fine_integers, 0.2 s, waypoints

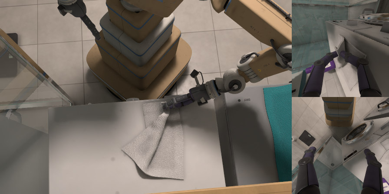R 283 26 1068, 0 0 -100, 0 100 0, 126, tips 0 -74 146, 0 74 147. L 278 388 895, 77 -49 -40, -30 27 -91, 0, tips 0 7 145, 0 -10 147. Camera 495 472 1935, -18 -15 -97, -65 76 0
28280,2574,106787,2,-31390,33,12610,0,-7437,14612,0,7362,14674,27779,38754,89451,-10169,20041,-12602,26,0,716,14501,0,-970,14733

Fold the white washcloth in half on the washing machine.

28268,2581,106789,6,-31400,14,12610,0,-7436,14613,0,7360,14675,27858,38705,89988,-10162,20040,-12607,365,0,2116,14500,0,-1770,14533
